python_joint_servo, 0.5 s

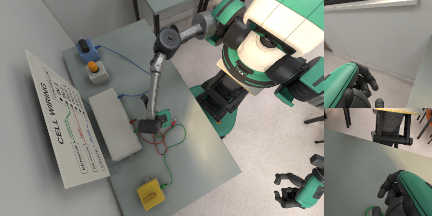R joints 112 14 -108 58 -62 109 74, 545 -134 76, 9 -44 -89, -90 35 -26, 7, tips 17 31 106, 18 63 107, 6 44 74, -10 40 66, -21 39 60. L joints 114 106 -77 133 79 -74 71, 442 372 209, 22 -31 -92, -82 -57 0, 8, tips 17 -31 106, 18 -63 108, 7 -43 74, -10 -40 66, -22 -39 60. Torso joints 165. Base. Camera 668 43 814, -21 -24 -95, -74 68 0
right.servo_j([1.959, 0.246, -1.879, 1.008, -1.082, 1.895, 1.286])
right.gripper.move(0.007)
right.move_thumb(0.017, 0.031, 0.106)
right.move_index(0.018, 0.063, 0.107)
right.move_middle(0.006, 0.044, 0.074)
right.move_ring(-0.010, 0.040, 0.066)
right.move_little(-0.021, 0.039, 0.060)
left.servo_j([1.992, 1.849, -1.347, 2.324, 1.381, -1.296, 1.233])
left.gripper.move(0.008)
left.move_thumb(0.017, -0.031, 0.106)
left.move_index(0.018, -0.063, 0.108)
left.move_middle(0.007, -0.043, 0.074)
left.move_ring(-0.010, -0.040, 0.066)
left.move_little(-0.022, -0.039, 0.060)
torso.move(0.165)
base.move(0.000, 0.000, 0.000)

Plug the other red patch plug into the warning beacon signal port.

right.servo_j([1.863, 0.317, -1.791, 0.966, -0.858, 1.767, 1.718])
right.gripper.move(0.008)
right.move_little(-0.021, 0.039, 0.059)
left.move_thumb(0.018, -0.030, 0.106)
left.move_middle(0.006, -0.043, 0.074)
left.move_little(-0.021, -0.039, 0.060)
